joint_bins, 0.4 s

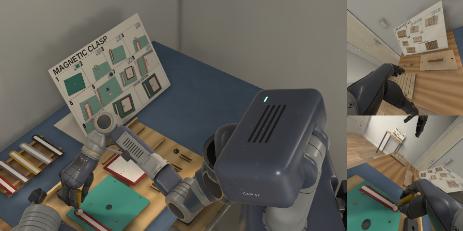R joints 54 34 -14 74 62 -102 -79, 473 -380 78, 17 20 -96, 59 77 26, 10, tips 15 32 124, 23 58 125, 5 57 125, -11 43 56, -22 42 51. L joints -53 64 30 81 -45 -98 7, 547 -42 268, 0 0 -100, -100 0 0, 96, tips 15 12 123, 21 -106 124, 4 -106 125, -13 -107 122, -28 -104 102. Torso joints 582. Base. Camera 206 420 1167, 0 -73 -69, -100 0 0

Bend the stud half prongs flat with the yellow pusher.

127 127 128 127 127 130 127 0 128 128 128 128 128 128 128 128 128 128 128 128 128 128 128 128 128 128 128 128 128 128 255 128 128 128 128 128 128 128 128 128 128 128 128 128 128 128 128 128 128 128
